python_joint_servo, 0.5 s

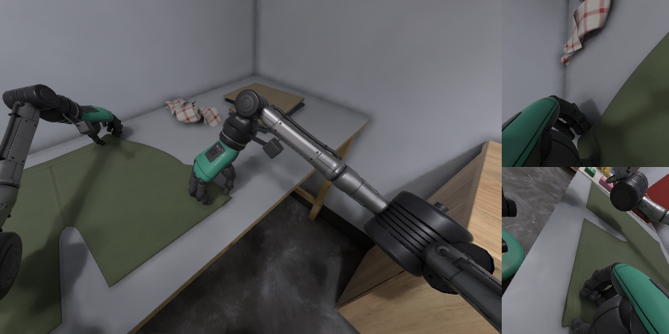R joints 77 9 -53 79 85 -93 -60, 498 78 15, -1 0 -100, -50 87 0, 33, tips 15 27 123, 21 74 125, 4 75 125, -12 73 122, -28 75 109. L joints 67 34 -6 61 38 -69 -43, 726 463 16, 15 30 -94, -91 41 -2, 36, tips 15 -23 124, 21 -73 125, 4 -74 125, -12 -73 122, -28 -74 109. Torso joints 113. Base. Head 0 27. Camera 226 -1 382, 71 0 -71, 0 -100 0
right.servo_j([1.337, 0.150, -0.926, 1.382, 1.481, -1.627, -1.040])
right.gripper.move(0.033)
right.move_thumb(0.015, 0.027, 0.123)
right.move_index(0.021, 0.074, 0.125)
right.move_middle(0.004, 0.075, 0.125)
right.move_ring(-0.012, 0.073, 0.122)
right.move_little(-0.028, 0.075, 0.109)
left.servo_j([1.167, 0.592, -0.111, 1.057, 0.656, -1.207, -0.751])
left.gripper.move(0.036)
left.move_thumb(0.015, -0.023, 0.124)
left.move_index(0.021, -0.073, 0.125)
left.move_middle(0.004, -0.074, 0.125)
left.move_ring(-0.012, -0.073, 0.122)
left.move_little(-0.028, -0.074, 0.109)
torso.move(0.113)
base.move(0.000, 0.000, 0.000)
head.move(-0.001, 0.472)

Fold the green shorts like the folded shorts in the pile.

right.servo_j([1.336, 0.149, -0.933, 1.376, 1.475, -1.627, -1.042])
right.gripper.move(0.011)
right.move_thumb(0.016, 0.037, 0.121)
right.move_index(0.021, 0.062, 0.124)
right.move_middle(0.004, 0.066, 0.124)
right.move_ring(-0.012, 0.063, 0.122)
right.move_little(-0.028, 0.065, 0.109)
left.servo_j([1.172, 0.588, -0.115, 1.041, 0.654, -1.200, -0.756])
left.gripper.move(0.008)
left.move_thumb(0.016, -0.038, 0.121)
left.move_index(0.021, -0.061, 0.124)
left.move_middle(0.004, -0.064, 0.124)
left.move_ring(-0.012, -0.063, 0.122)
left.move_little(-0.028, -0.066, 0.109)
base.move(0.000, 0.000, -0.001)
